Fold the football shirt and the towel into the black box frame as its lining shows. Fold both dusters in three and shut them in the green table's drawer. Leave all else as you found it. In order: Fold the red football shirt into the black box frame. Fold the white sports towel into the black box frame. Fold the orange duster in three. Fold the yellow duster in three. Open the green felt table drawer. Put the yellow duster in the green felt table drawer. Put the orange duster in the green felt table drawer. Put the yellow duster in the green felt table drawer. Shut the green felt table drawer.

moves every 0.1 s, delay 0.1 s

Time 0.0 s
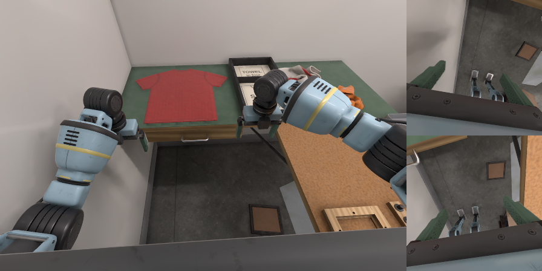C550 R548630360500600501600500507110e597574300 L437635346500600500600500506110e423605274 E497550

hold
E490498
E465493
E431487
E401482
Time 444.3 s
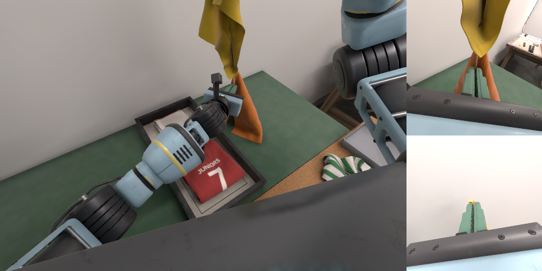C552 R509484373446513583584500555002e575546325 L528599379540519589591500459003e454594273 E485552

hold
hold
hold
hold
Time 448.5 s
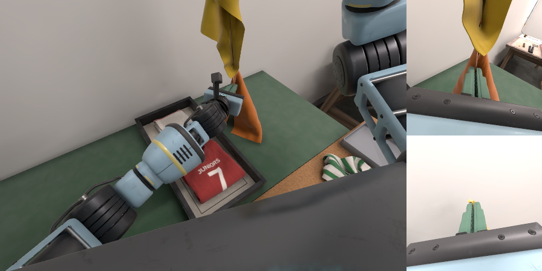C552 R509481372446513583584500555002e574544325 L528598379540518590591500459003e454594273 E485552

R499489498
R498488498
R498488498
R498487497
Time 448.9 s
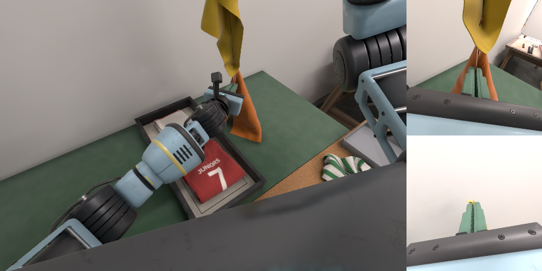C552 R508479372446513583584500555003e573541325 L528598379541518590591500459003e454595273 E485552

R499486497
R499486497503499502500
R498486497
R498485497
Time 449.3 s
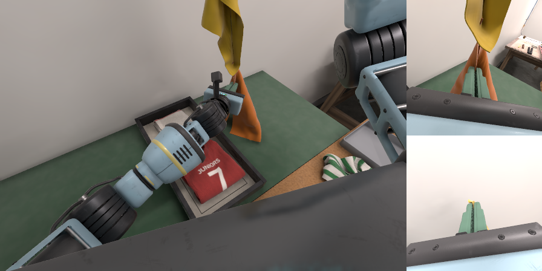C552 R508476372445513583583500555002e572539325 L528599379540519590591500459003e454595273 E485552

R498489499
R499489499
R499489498
R498488498
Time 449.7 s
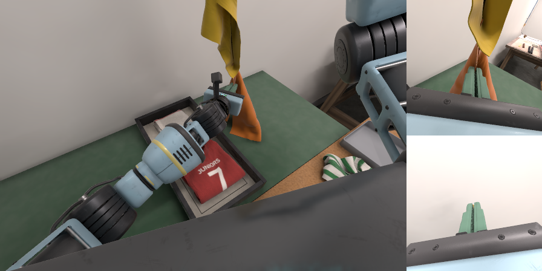C552 R508474372446513583584500555002e571537325 L528598379541518590591500459003e454595273 E485552

R498488498
R498491499
R499491499
R499491498
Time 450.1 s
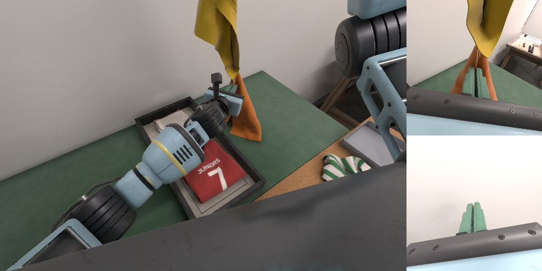C552 R507471371445512583584500555002e570535325 L528599379540519590591500459003e454595273 E485552

R498491498
R498492498
hold
hold
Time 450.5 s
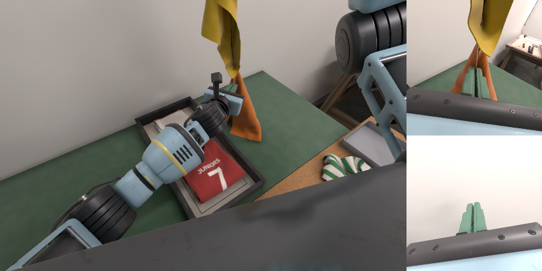C552 R507470371445513583584500555002e569533325 L528598379540518590591500459003e454595273 E485552

hold
hold
hold
R500495499
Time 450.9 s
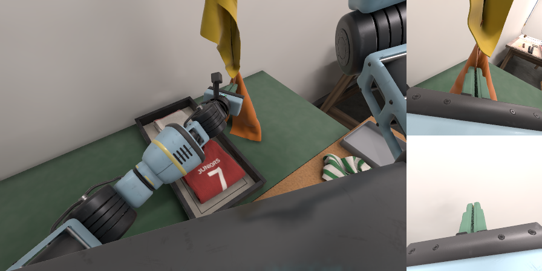C552 R507470371445513583584500555002e569533325 L528598379540518590591500459003e454595273 E485552

hold
hold
hold
hold
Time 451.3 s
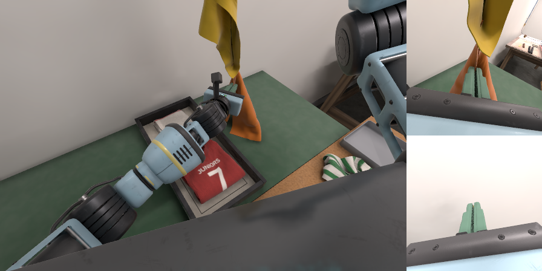C552 R507470371445513583584500555002e569533325 L528598379540518590591500459003e454595273 E485552

hold
hold
hold
hold
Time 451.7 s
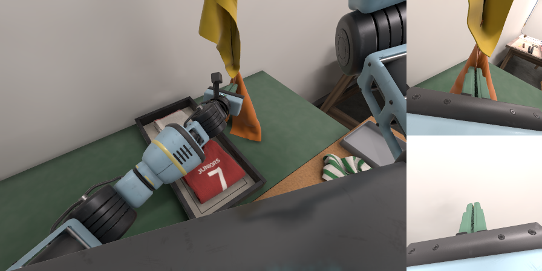C552 R507470371445513583584500555002e569533325 L528598379540518590591500459003e454595273 E485552

hold
hold
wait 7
R502508500
R503521501
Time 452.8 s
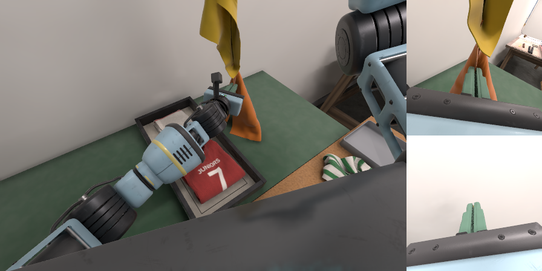C552 R507470371445512583583500555002e570535325 L528598379540518590591500459003e454594273 E485552

R504527503
R504529503
R505531503
R504533503
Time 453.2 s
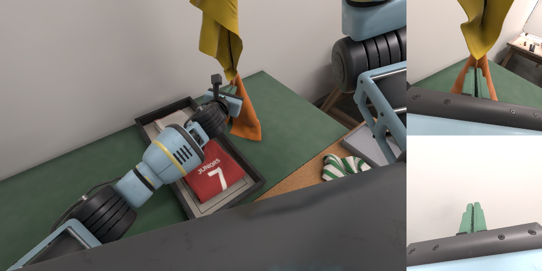C552 R508482372445510583583500555002e575547325 L528601379540521589591500459003e454594273 E485552

R504533504
R504532504
R504533503
R504530503
